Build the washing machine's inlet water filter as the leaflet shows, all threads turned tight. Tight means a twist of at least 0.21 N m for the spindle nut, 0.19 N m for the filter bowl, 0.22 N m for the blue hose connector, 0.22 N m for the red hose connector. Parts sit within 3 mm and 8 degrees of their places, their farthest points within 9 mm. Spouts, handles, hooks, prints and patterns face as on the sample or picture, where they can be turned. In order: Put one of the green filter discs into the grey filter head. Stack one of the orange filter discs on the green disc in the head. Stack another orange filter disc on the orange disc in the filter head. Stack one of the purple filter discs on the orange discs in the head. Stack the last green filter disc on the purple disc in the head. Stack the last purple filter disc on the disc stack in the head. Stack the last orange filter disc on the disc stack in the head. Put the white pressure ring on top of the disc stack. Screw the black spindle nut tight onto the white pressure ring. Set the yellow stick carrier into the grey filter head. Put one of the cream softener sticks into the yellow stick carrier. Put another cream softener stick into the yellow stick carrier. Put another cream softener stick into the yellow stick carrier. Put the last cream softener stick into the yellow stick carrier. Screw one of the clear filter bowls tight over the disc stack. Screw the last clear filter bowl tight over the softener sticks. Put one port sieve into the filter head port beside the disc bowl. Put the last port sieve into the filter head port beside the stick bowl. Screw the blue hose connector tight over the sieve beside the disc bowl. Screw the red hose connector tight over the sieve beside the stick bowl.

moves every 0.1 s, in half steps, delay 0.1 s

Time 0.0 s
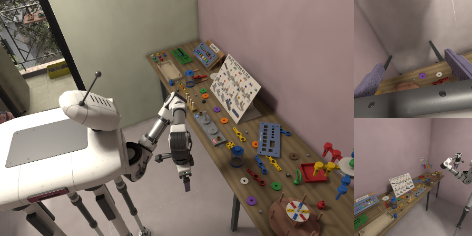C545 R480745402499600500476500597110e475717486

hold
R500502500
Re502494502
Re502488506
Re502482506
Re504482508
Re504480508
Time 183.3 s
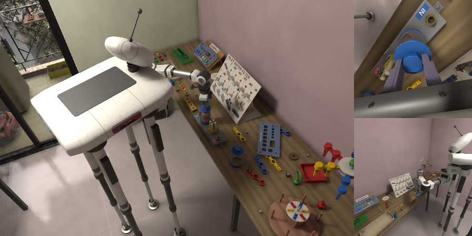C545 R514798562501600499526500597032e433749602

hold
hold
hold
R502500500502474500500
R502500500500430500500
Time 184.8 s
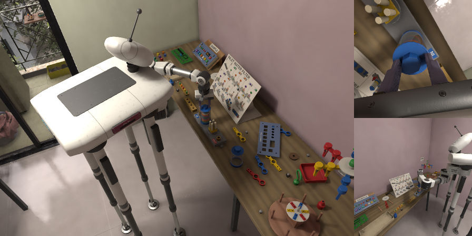C545 R513798562500600501400500491043e432742602

R500500500500386498500
R500500500500388500500
R500500500498388500500
R500500500498388498500e496488498
R500500500500388498500
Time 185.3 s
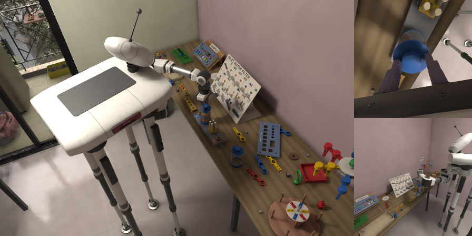C545 R513798562500600500460500408043e432736601

R500500500500388500500
R500500500500388500500
R500500500500388498500
R500500500500388498500
R500500500500388498500
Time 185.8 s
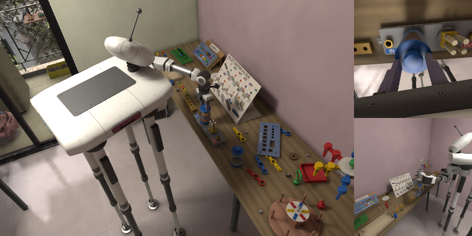C545 R513798562500600500560500420043e432730600

R500500500500388498500
R500500500498388498500
R500500500498386500500e502478494
R500500500500386500500
R500500500500414500500
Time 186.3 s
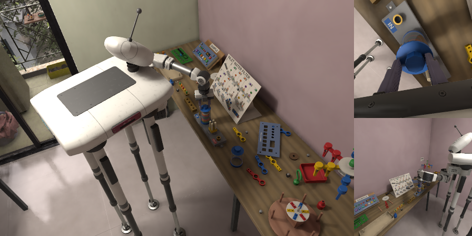C545 R513798562500600500599500513043e432723598

R500500500500458500500
R500500502500488500478
R500500500
hold
hold
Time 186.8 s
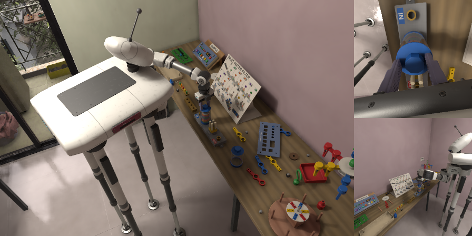C545 R513798563500600501586500551043e433720597

hold
hold
R496500498500526500500
R496500498500572502500
R496500498500604502500
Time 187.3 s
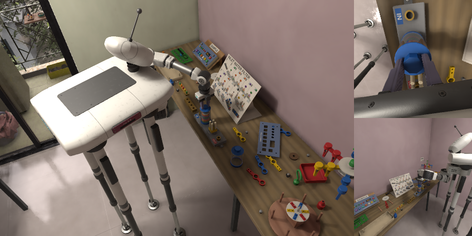C545 R514798563500600501590500545033e433720597

R494500496500612502500e496536510
R494500496500614502500
R494500496500616504500
R492500496502616504500
R492500496502614504500
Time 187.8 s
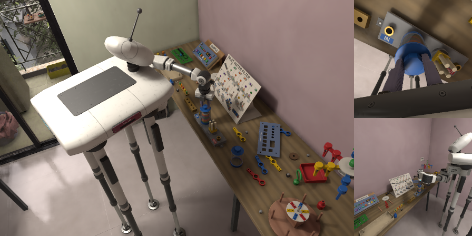C545 R514798563501600500585499448033e432728600

R490500498502614504500
R490500498502616504500e502528504
R490500498502616506500e502528506
R490500498502614506500
R490500500504614504500
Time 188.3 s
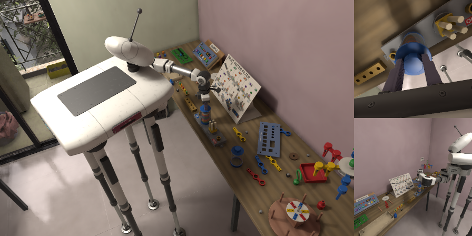C545 R515798562502600500496500400033e432735601

R490500500504614504500
R490500502504614504500
R490500502504614504500
R492500502504614504500
R492500502504616502500e500522502
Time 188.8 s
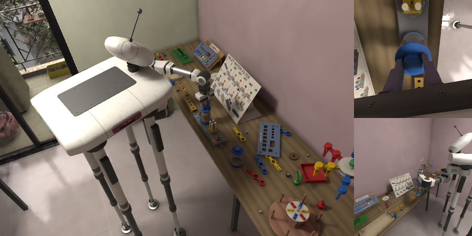C545 R514799562501600499411501454033e432740602

R492500502502616502500
R492500502502614502500
R494500502504614502500
R494500502504614502500
R494500502502614502500
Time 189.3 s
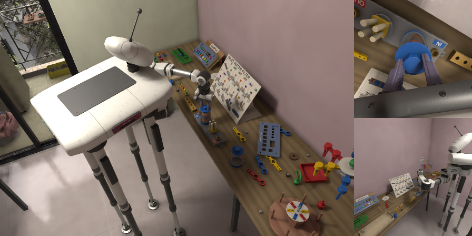C545 R514799562501600500417501556033e432745602

R494500502502614504500
R496500502504616504500e506512502
R496500502504616502500
R496500500504590502500
R496500500504544502500
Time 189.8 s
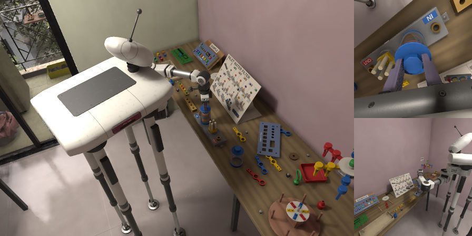C545 R514799563501600499508501600033e432749602

hold
hold
R496500500502502502511
hold
hold
hold
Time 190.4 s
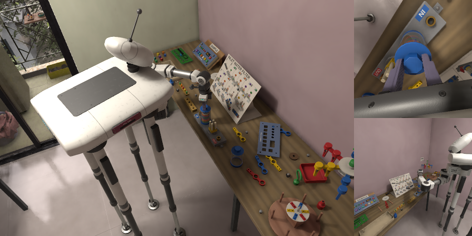C545 R514799563500600500527500596033e433749602

hold
hold
R500500500500492500500
R500500500500452500500
R500500500500412500500
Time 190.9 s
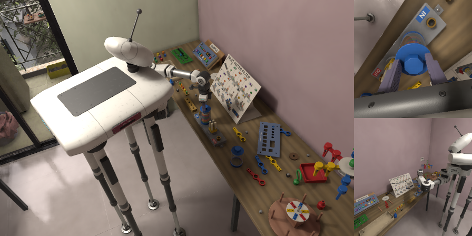C545 R513799563500600500520500598044e433748602

R500500500500392498500
R500500500500388498500e496494500
R500500500500388500500
R500500500498388500500
R500500500498388498500
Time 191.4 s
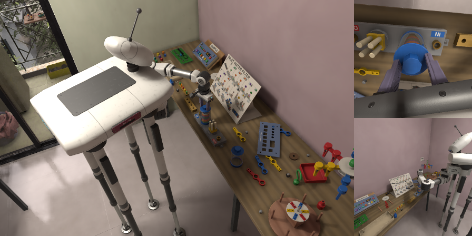C545 R513799563500600501428499569044e433746602

R500500500500388498500
R500500500500388500500
R500500500500386500500
R500500500500386498500
R500500500500388498500
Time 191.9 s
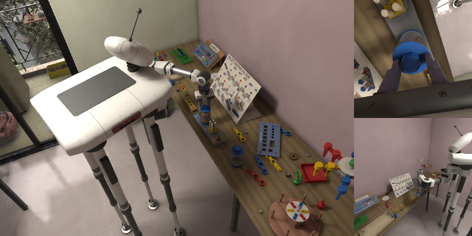C545 R513799563500600501404500471044e432741602

R500500500498388498500
R500500500498388498500e496490498
R500500500500388498500
R500500500500388500500
R500498500500388500500
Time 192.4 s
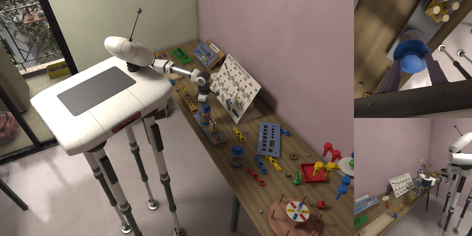C545 R513799562500600500478500402044e432737601

R500500500500388498500
R500500500500388498500
R500500500498388498500
R500500500498388498500
R500500500500386500500e502482496
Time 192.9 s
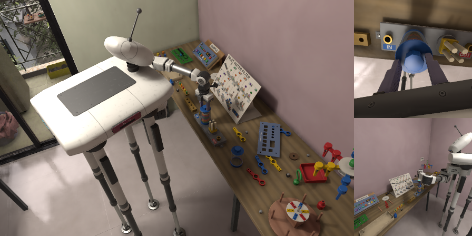C545 R513799562500600500574500433044e432730600

R500500500500386500500
R500500500500388498500
R500500500500388498500
R500500500500396500500
R500500500498434500500
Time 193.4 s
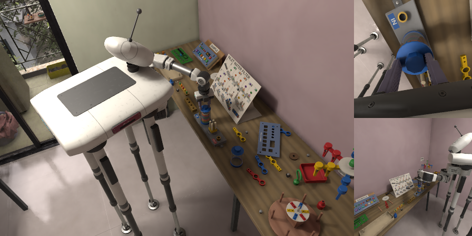C545 R513799562500600501595500531044e432724598

R500500500500476500478
hold
R500500500500502500500
hold
hold
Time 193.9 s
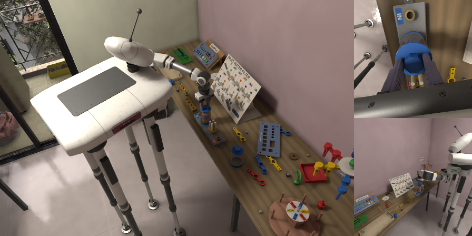C545 R514799563500600501587499549033e432722598

hold
R496500496500508500500
R496500496500548502500
R496500496500590502500
R494500496500610502500e498532508
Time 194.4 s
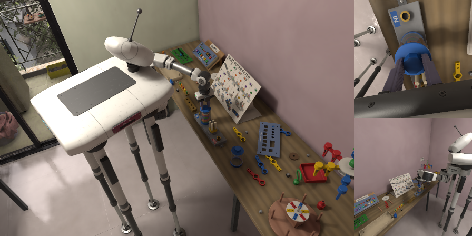C545 R514799563500600501596499527033e432723598

R494500496500614502500
R494500496500614504500
R492500496502614504500
R492500496502614504500e500526506
R492500496500614504500e500528506
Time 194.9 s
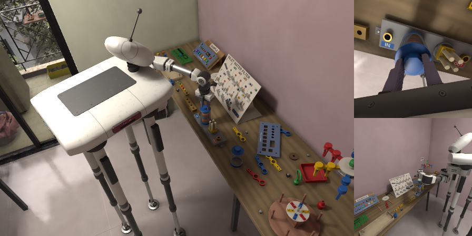C545 R514799563501600501572499430033e432730600

R490500498500616504500e498524504
R490500498502616506500e502520504
R490500498502614506500
R490500500504614504500
R490500500504614504500
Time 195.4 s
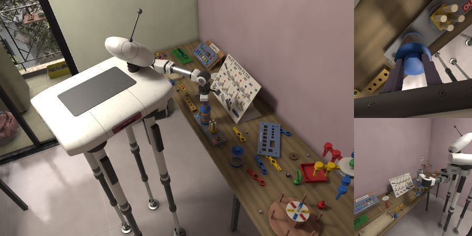C545 R515799562501600499474500403033e432737601

R490500500504614504500
R490500502504614504500
R490500502504614504500
R492500502504614502500e498518502
R492500502502614502500e498522502
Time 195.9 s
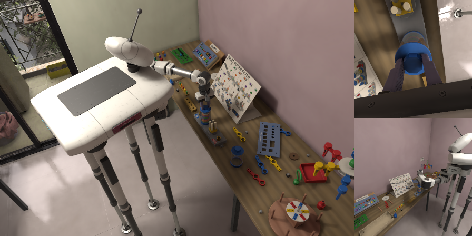C545 R514799562501600500403501475033e432741602

R492500502502614502500
R494500502504614502500
R494500504504614502500
R494500502502616502500
R494500502502614502500
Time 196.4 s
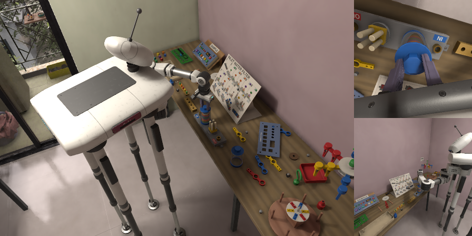C545 R514799562501600499431501572033e432745602

R496500502504614502500e506514500
R496500502504614502500
R496500502504606502500
R496500500504568502500
hold
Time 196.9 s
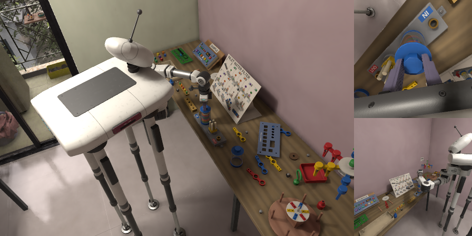C545 R514800563501600499522501598033e432749602

R496500500502506502500
hold
hold
R496500500502502502511
hold
hold
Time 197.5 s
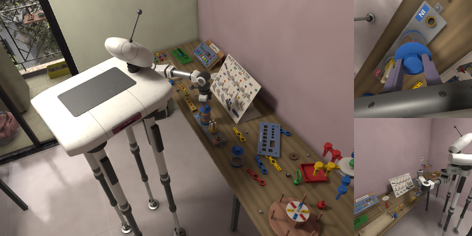C545 R514800563501600499527500596032e432749602

hold
R500500500502492500500
R500500500500452500500
R500500500500412500500
R500500500500392500500
